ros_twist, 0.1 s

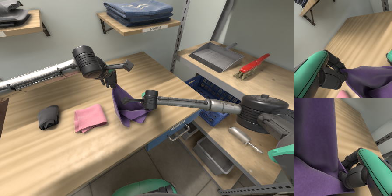R 503 -101 815, 4 0 -100, 98 -17 4, 0, tips 17 43 122, 22 57 126, 4 57 125, -13 51 122, -28 53 109. L 528 43 974, 7 -1 -100, -99 13 -7, 0, tips 17 -45 121, 19 -61 126, 5 -50 122, -13 -50 122, -28 -52 110. Base. Head -12 42. Camera 125 -18 1317, 65 -15 -74, -21 -98 2

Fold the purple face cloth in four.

right_twist: {linear: {x: 0.016, y: -0.015, z: 0.051}, angular: {x: 0.03, y: 0.04, z: 0.08}}
right_gripper: {position: 0.000}
right_thumb: {thumb_x: 0.000, thumb_y: 0.000, thumb_z: 0.000}
right_index: {index_x: 0.000, index_y: 0.000, index_z: 0.000}
right_middle: {middle_x: 0.007, middle_y: -0.014, middle_z: -0.008}
right_ring: {ring_x: 0.000, ring_y: 0.000, ring_z: 0.000}
right_little: {little_x: 0.000, little_y: 0.000, little_z: 0.000}
left_twist: {linear: {x: 0.000, y: 0.000, z: 0.000}, angular: {x: 0.00, y: 0.00, z: 0.00}}
left_gripper: {position: 0.000}
left_thumb: {thumb_x: 0.000, thumb_y: 0.000, thumb_z: 0.000}
left_index: {index_x: 0.000, index_y: 0.000, index_z: 0.000}
left_middle: {middle_x: 0.000, middle_y: 0.000, middle_z: 0.000}
left_ring: {ring_x: 0.000, ring_y: 0.000, ring_z: 0.000}
left_little: {little_x: 0.000, little_y: 0.000, little_z: 0.000}
cmd_vel: {linear: {x: 0.000, y: 0.000}, angular: {z: 0.00}}
head: {pan: 0.00, tilt: 0.00}
